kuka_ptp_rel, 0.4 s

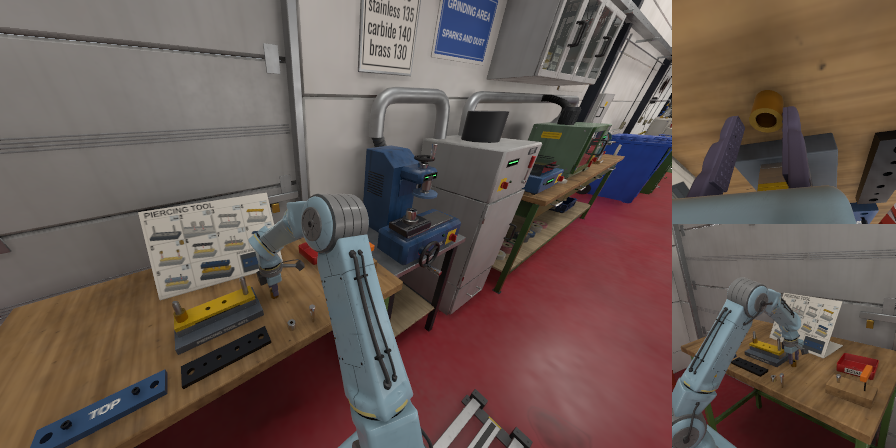R joints 17 34 24 98 -34 60 -91, 584 -4 33, 1 0 -100, -100 1 -1, 37. Torso joints 450. Base. Camera 16 134 585, 73 -49 -48, -56 -83 0

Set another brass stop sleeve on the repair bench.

PTP_REL {A1 -0.98, A2 -4.97, A3 1.27, A4 -5.71, A5 -0.65, A6 12.27, A7 -5.03}
